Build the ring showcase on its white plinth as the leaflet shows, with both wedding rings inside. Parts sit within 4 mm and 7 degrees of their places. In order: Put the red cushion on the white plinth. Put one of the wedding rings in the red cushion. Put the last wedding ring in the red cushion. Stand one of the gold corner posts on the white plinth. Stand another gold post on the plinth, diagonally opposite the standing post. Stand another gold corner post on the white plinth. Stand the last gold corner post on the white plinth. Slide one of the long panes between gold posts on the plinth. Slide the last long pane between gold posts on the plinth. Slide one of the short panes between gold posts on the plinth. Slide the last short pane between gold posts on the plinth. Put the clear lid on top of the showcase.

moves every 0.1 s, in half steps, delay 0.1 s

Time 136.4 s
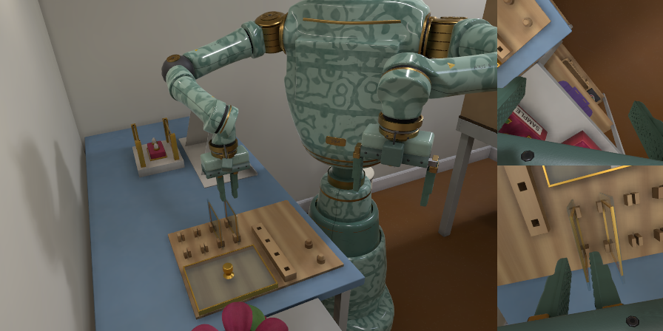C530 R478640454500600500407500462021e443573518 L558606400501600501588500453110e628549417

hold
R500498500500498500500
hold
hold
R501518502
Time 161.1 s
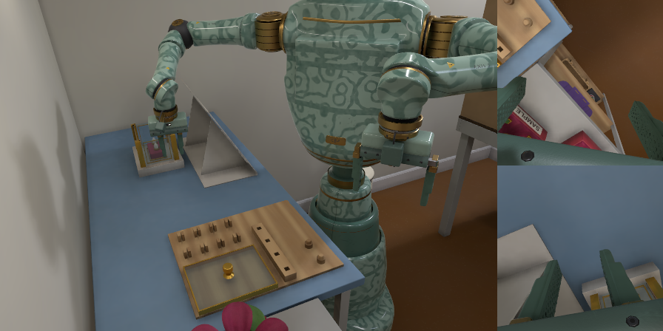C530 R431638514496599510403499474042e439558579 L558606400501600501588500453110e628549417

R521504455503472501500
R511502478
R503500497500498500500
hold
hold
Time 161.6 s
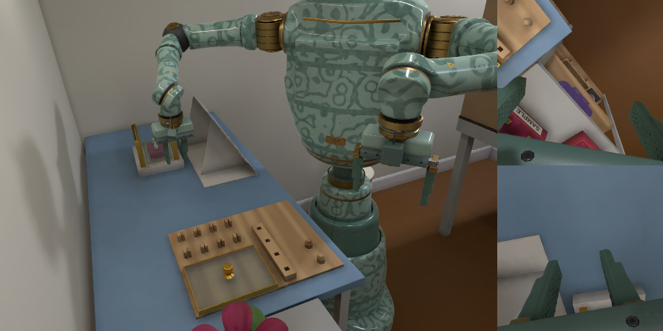C530 R434638506494599511409499458042e436559569 L558606400501600501588500453110e628549417

hold
R512500476500484500500
R524504452503468501500e489496446
R529504439503460501500e489492429
R528504440503460501500e493496434
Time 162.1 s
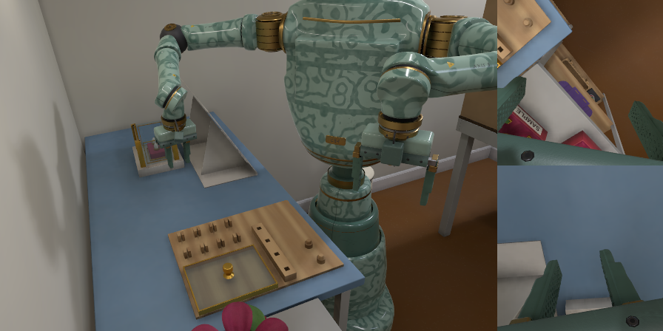C530 R437639502493599511414499448042e435559564 L559606400501600501588500453110e628549417

R528504441501460502500
R531506442501460504500
R529504439501460504500
R528504440501460502500
R529504439501460502500
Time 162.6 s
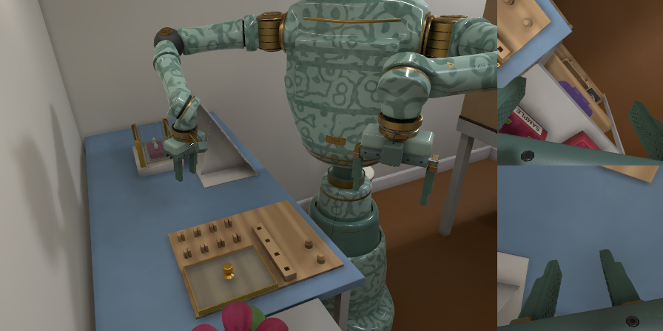C530 R445640484486599509441499419042e434559546 L558606400501600501588500453110e628549417

R528504441501460502500
R529504439501460504500
R529504439500462504500
R529504439499462503500
R528506440501460502500
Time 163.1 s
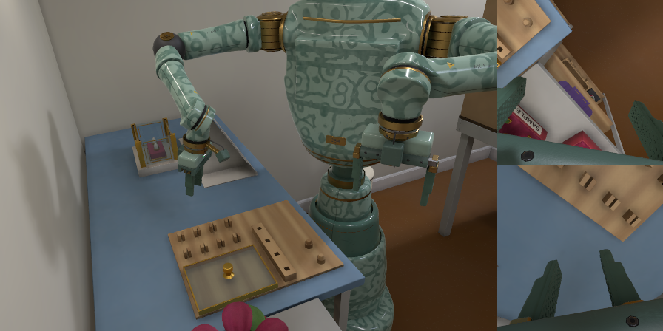C530 R452642469481598505471499404042e437559529 L559606400501600501588500453110e628549417

R529506439501460502500
R529504439499460503500
R529504439497460503500
R529504439497460503500
R529504439499462503500
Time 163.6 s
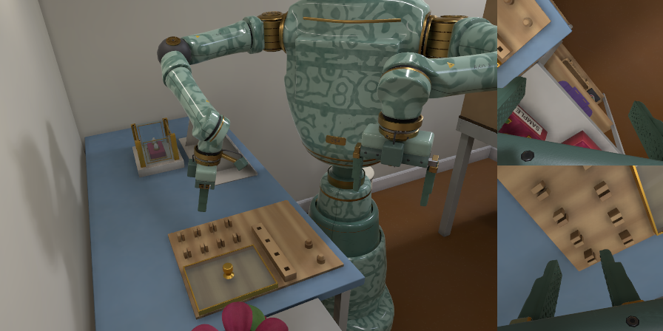C530 R461644451478598497511499401042e443560515 L559606400501600501588500453110e628549417

R529504439499462503500
R531504436499460503500
R534504433497460503500
R540506422497462503500
R544508411497464503500
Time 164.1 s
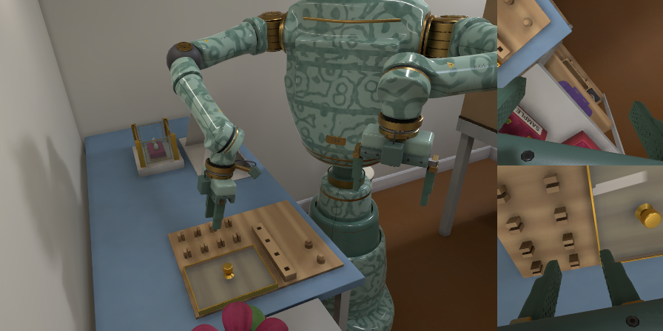C530 R468645436478597490542500409042e452561502 L559606400501600501588500453110e628549417

R544516411499472503500
R541524419498480501500
R528530446
R513532473
R501520493498500501500
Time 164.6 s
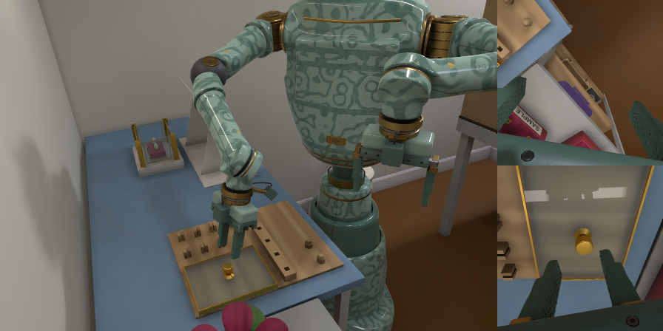C530 R479650415480597484561500421042e468568488 L559606400501600501588500453110e628549417

R500506500
hold
hold
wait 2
R498498501
hold
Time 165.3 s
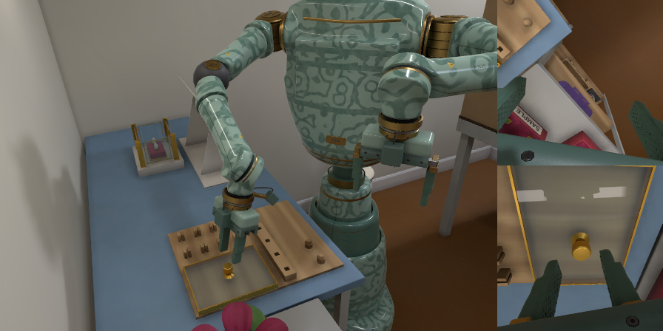C530 R479653414480597484561499421042e470570487 L559606400501600501588500453110e628549417

hold
hold
R496514500
R492528497502500499500
R493540492
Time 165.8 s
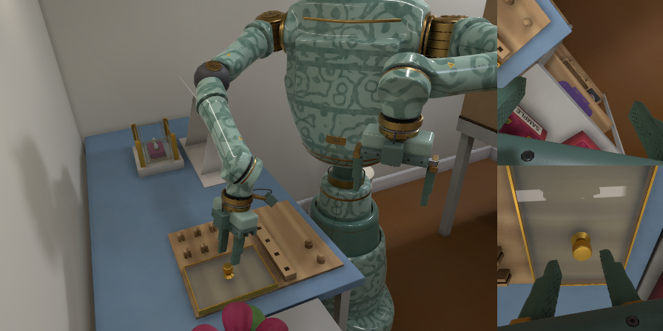C530 R478654414480597484561499421042e470570487 L559606400501600501588500453110e628549417

R493540492
R494532496
R495520498
R497510499
hold
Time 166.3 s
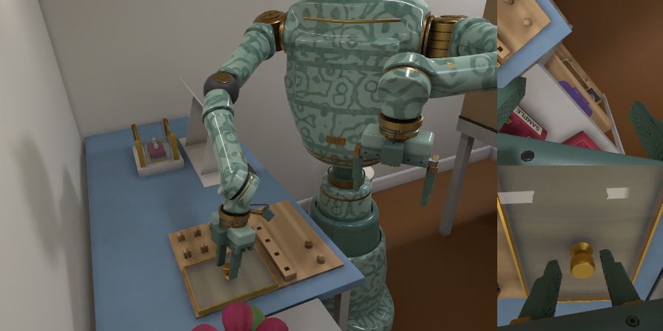C530 R476663413480597485561500421042e476577486 L559606400501600501588500453110e628549417

hold
R500498500501500502460
R500498500501500502460
R500498500500500500472
hold
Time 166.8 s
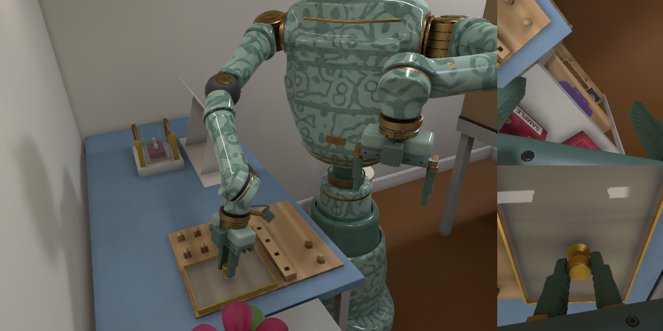C530 R476663412480597485561500421023e477578486 L559606400501600501588500453110e628549417

hold
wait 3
R500478504
R497456510
R487444527500502500500
R477446550500504500500
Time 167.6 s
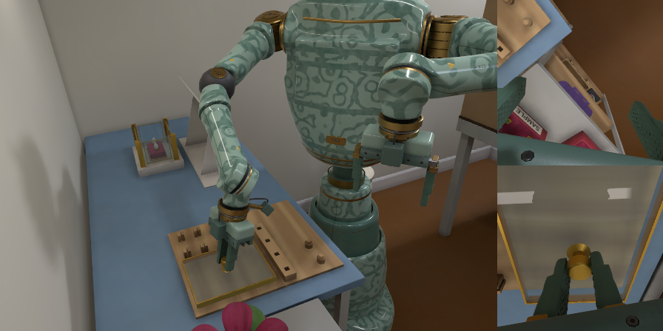C530 R476657414479597484561500421023e473574487 L559606400501600501588500453110e628549417

R465454574500510500500
R458464590500518500500
R451472599502524499500
R452476601502528499500
R451476604502532499500
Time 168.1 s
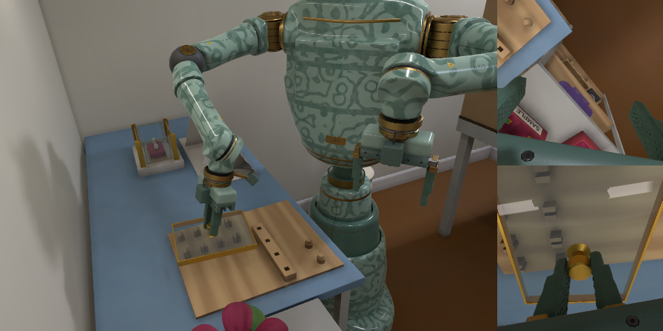C530 R465648434477597487549500413023e454563500 L558606400501600501588500453110e628549417

R451478604500534500500
R451478604500534500500
R452478601502534499500
R452480601503534501500
R451480604503534501500
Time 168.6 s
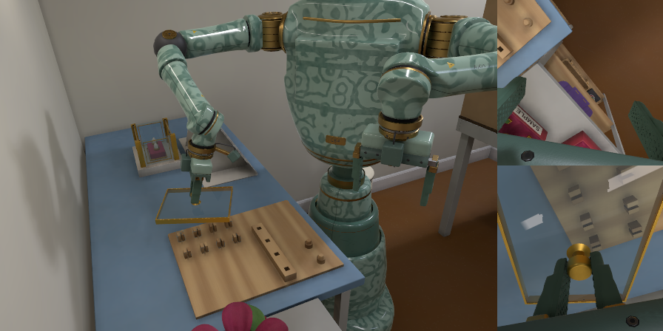C530 R454642458475597493525499403023e440556522 L558606400501600501588500453110e628549417

R451478604502534499500
R451478604502534499500
R453478603500534500500
R453478603501534502500
R453478603503534501500
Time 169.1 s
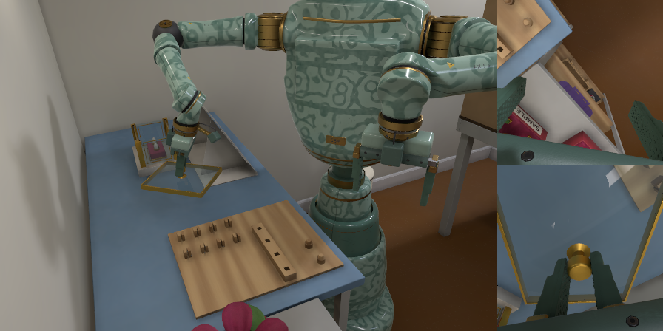C530 R439636487474597502492499400023e434553547 L558606400501600501588500453110e628549417

R452478601502534499500
R452480601500534500500
R453480603501534502500
R453480603503534501500
R453478603502534499500
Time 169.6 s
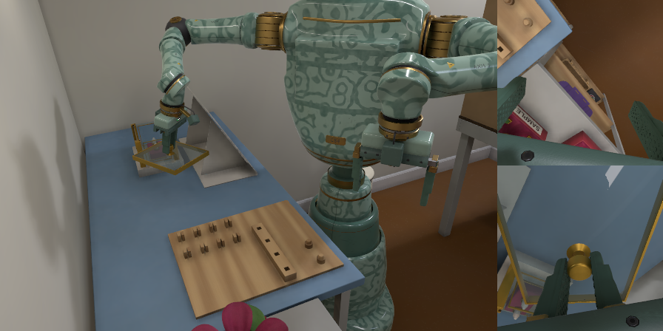C530 R428631511476597509465499406023e437556576 L558606400501600501588500453110e628549417

R450478602502534499500
R450478602503534501500
R451478604503534501500e546528568
R453478603501532502500
R453478603501532502500
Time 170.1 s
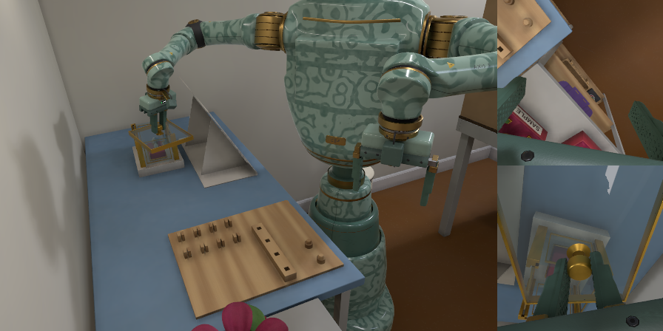C530 R415625537480597516439500421023e449562597 L558606400501600501588500453110e628549417

R452480601503532501500
R453484598502526499500
R455492593502520499500
R463512579503514501500
R470532559501508502500
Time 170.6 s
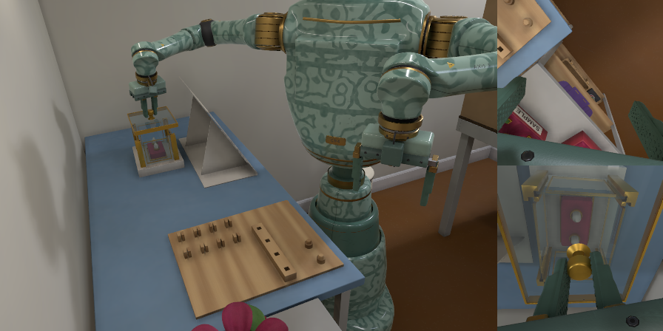C530 R403622562485597520421501438023e458563608 L558606400501600501588500453110e628549417

R484540535
R493534514
R499518503
hold
hold
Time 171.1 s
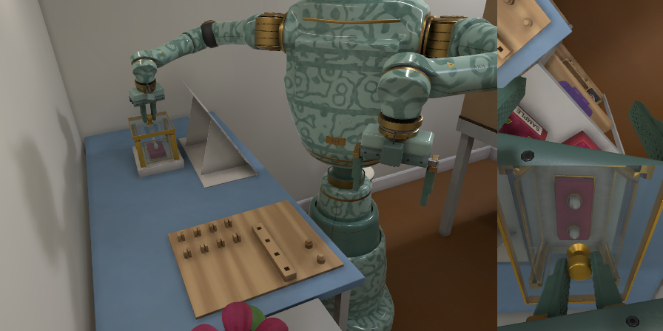C530 R399630570485596522419500441023e459565609 L558606400501600501588500453110e628549417

R501498502
R501500502
R501504502
R501508502
R500510500
R500510500
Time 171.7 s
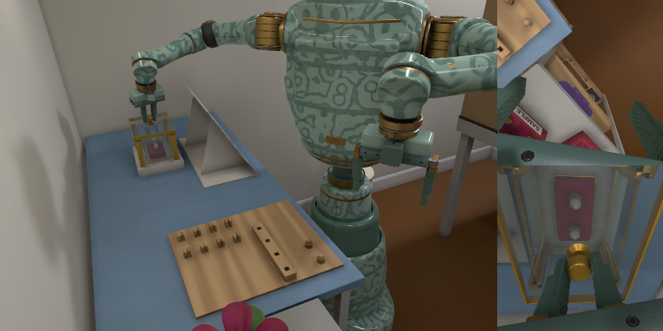C530 R399630571485596521419500441023e460565609 L558606400501600501588500453110e628549417

R500510500
R501510502
R501508502
R501510502
R500510500e494492496
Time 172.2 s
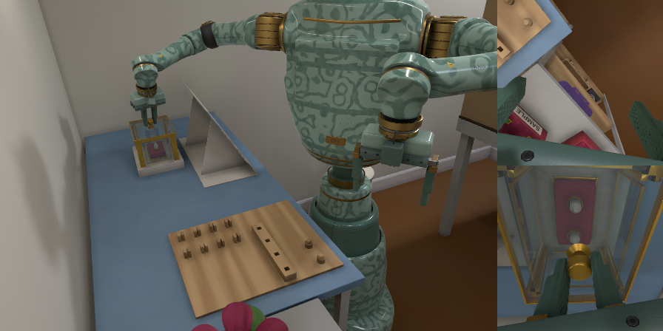C530 R399634571485596521419500441023e459565609 L558606400501600501588500453110e628549417

R502506499e494492496
Re497494499
R500498500
hold
hold
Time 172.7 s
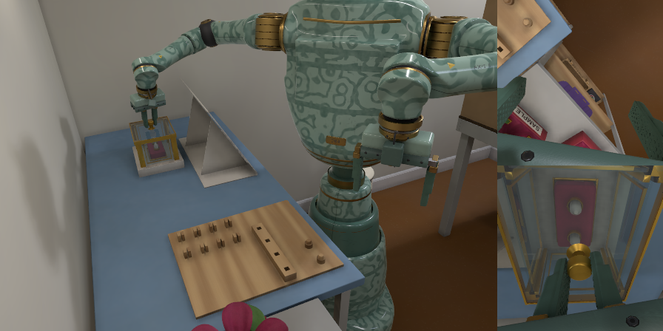C530 R399635571485596521419500441023e459564608 L558606400501600501588500453110e628549417

R501498502
hold
hold
R503500501500500500519
hold
hold
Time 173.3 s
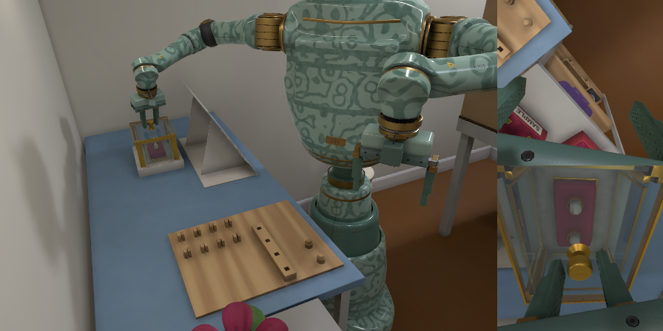C530 R399635571485596521419500441042e459564608 L558606400501600501588500453110e628549417

hold
R500488500
R500470500e503500503
R503450501e507496508
R507432501e509488512
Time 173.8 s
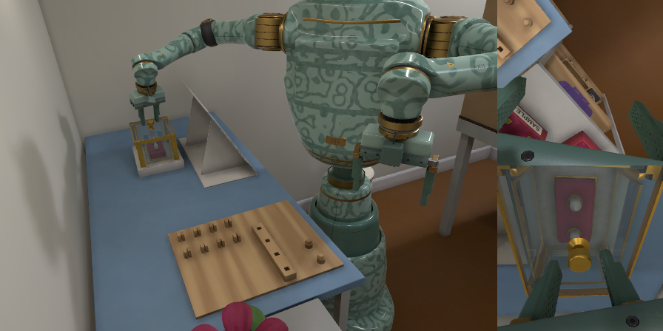C530 R399631571485596521419500441042e459564609 L558606400501600501588500453110e628549417

R519428499e510482513
R533434496e515482516 Le500498500
R539448495e517482515
R533466496e513480512
R522482496502500499500e507478508
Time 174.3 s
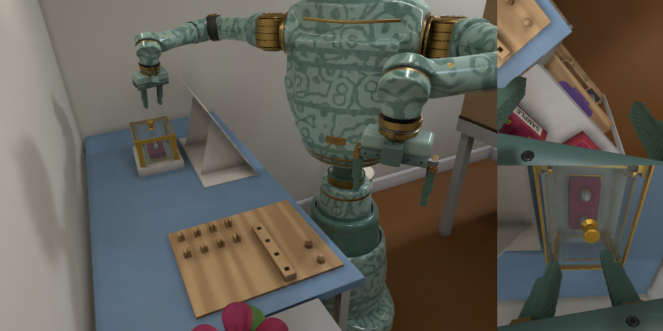C530 R406615570485597521419500441042e463560613 L559606400501600501588500453110e628549417

R510494498
R502498499
hold
hold
hold
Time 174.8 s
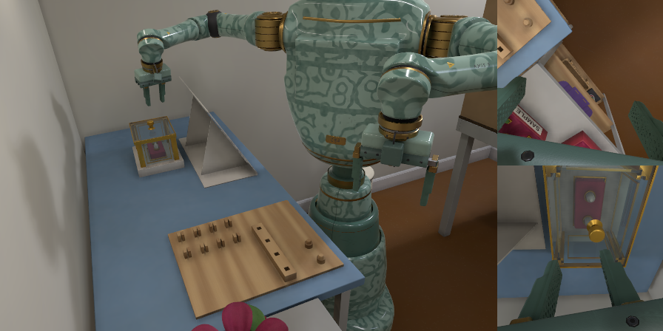C530 R408613569485596522419501441042e464557613 L558606400501600501588500453110e628548417

hold
hold
hold
hold
hold
